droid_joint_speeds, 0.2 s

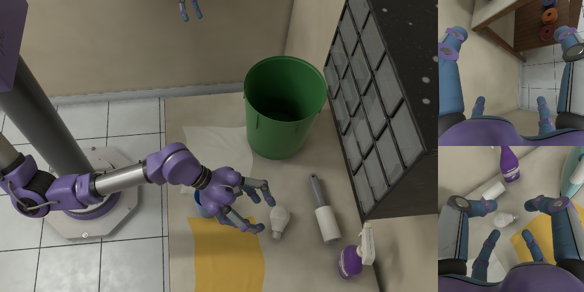R joints 18 30 93 29 -74 -163, 748 -530 170, 73 -31 -61, -68 -26 -68, 78, tips 0 -49 179, 49 0 179, 0 48 179, -48 0 179. L joints 20 32 74 109 -91 49, 684 346 99, 42 -70 -58, -84 -54 5, 195, tips 0 110 179, 110 0 179, 0 -110 179, -110 0 179. Camera 627 -897 1214, 3 48 -87, 100 -9 -1

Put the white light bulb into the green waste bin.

[0.77, -0.77, -0.88, -0.39, -0.78, 0.01, 0.60, 0.000, 0.000, 0.000, 0.000, 0.000, 0.000, 0.000, 0.000, 0.000, 0.000, 0.000, 0.000, 0.00, 0.00, 0.00, 0.00, 0.00, 0.00, 0.00, 0.000, 0.000, 0.000, 0.000, 0.000, 0.000, 0.000, 0.000, 0.000, 0.000, 0.000, 0.000]
